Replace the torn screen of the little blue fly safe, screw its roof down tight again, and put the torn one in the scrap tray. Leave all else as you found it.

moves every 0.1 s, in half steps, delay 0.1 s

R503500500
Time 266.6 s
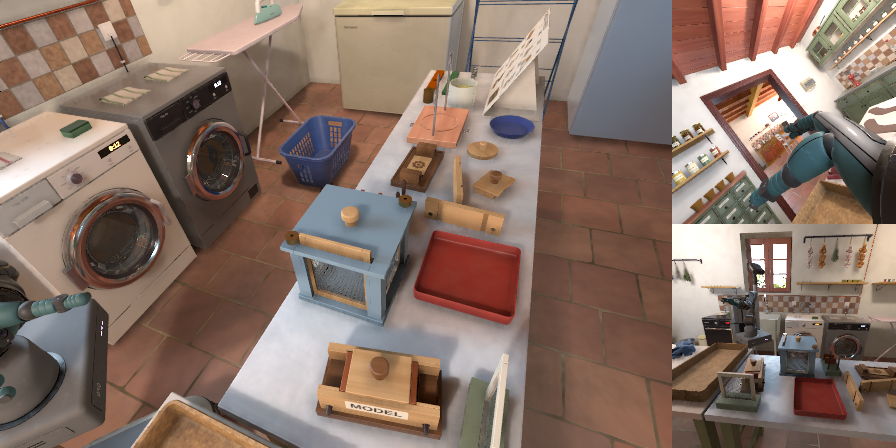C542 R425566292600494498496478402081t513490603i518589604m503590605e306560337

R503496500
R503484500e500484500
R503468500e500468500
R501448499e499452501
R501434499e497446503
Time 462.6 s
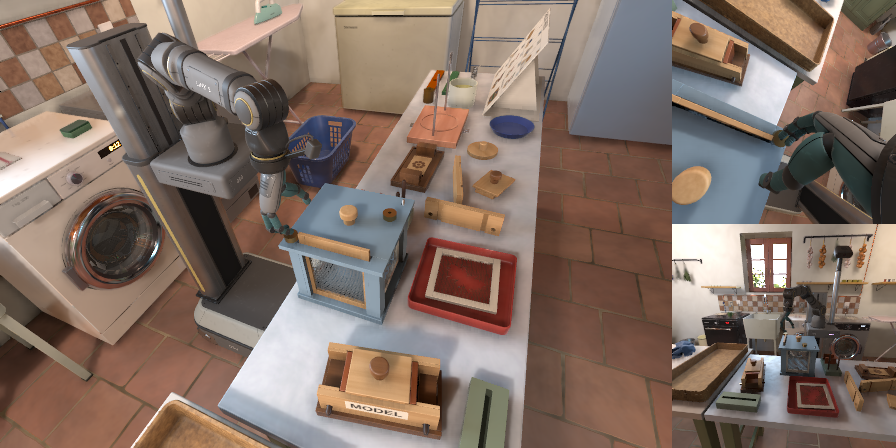C542 R469607377534585541446553435051t513508605i520572605m505571605e411552433

R479500504500334500500
R477500500500334500500e479522478
R479500495500334500500e485528476
R480500491500334500500e490532476
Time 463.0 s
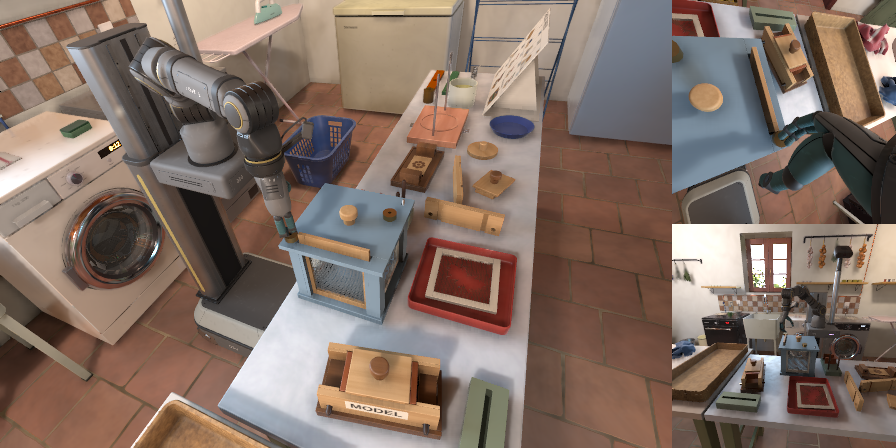C542 R464607378490585552516553417051t513508605i520571605m506571605e407552431

R483500486500334500500e502536476
R486500483500334500500e510538476
R490500479500334500500
R496500479500334500500
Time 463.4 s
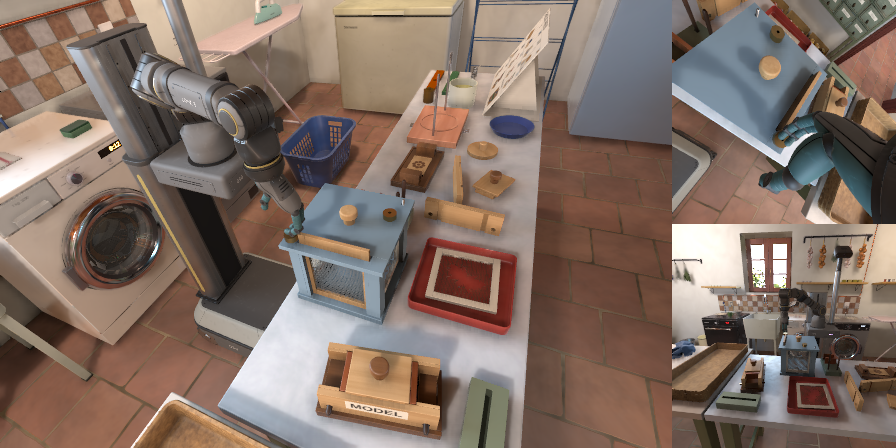C542 R460607375453585525575553460051t513508605i520571605m506571605e406558427

R502500479500332500500
R503500480500340500500
R504500485500382500500
R503500492500432500500
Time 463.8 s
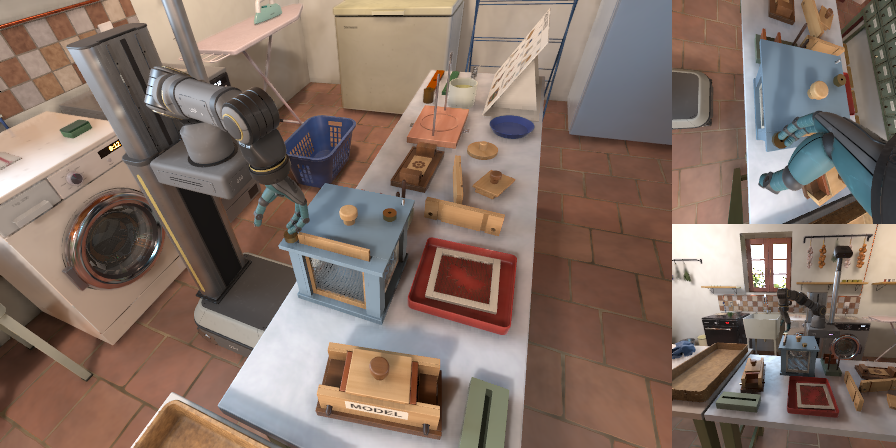C542 R460607370451585480579553533051t513508605i520571605m506571605e411563425

hold
hold
hold
hold
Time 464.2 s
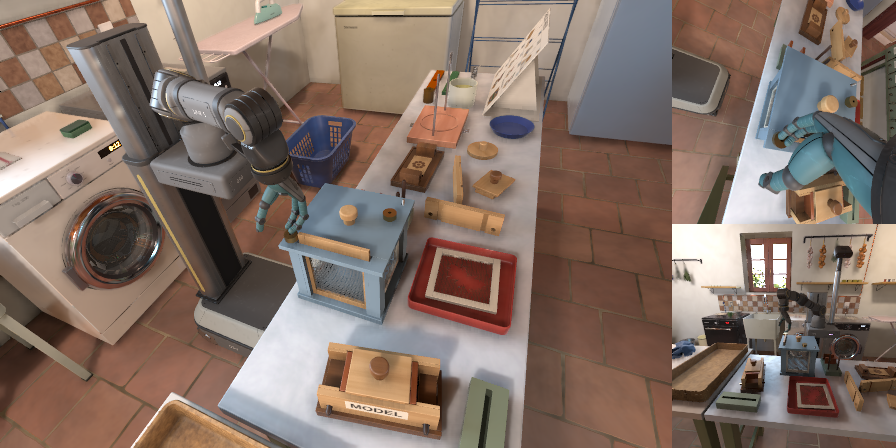C542 R461607369456585471571553547051t513508605i520571605m506571605e413565425

R500512500
R500524500499508501500
R497526506499548501500
R496516513500598500500e472488497
R493514515500638500500e466478499
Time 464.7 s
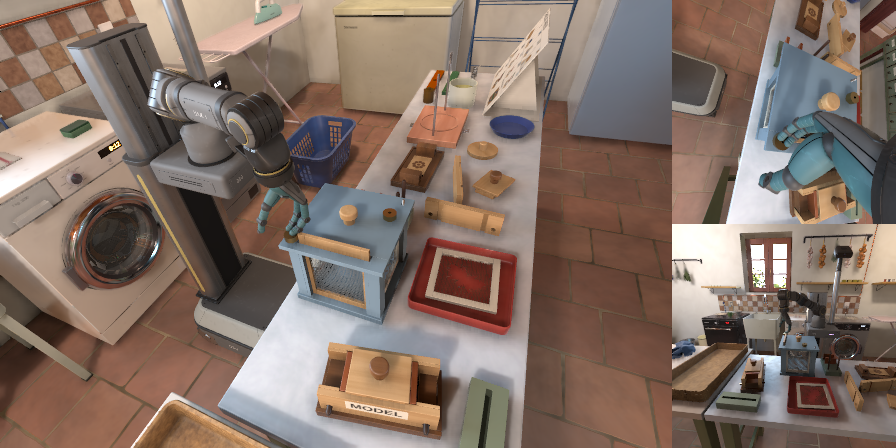C542 R461609370453585475575553540049t513508605i520568605m506569605e412565425

R495512518501658501500e466474505
R500512517501666501500i500505501e474468511
R505512517501668501500i501506501m499503501e481464515
R510510516501668501500i501507501m499504502e488464520
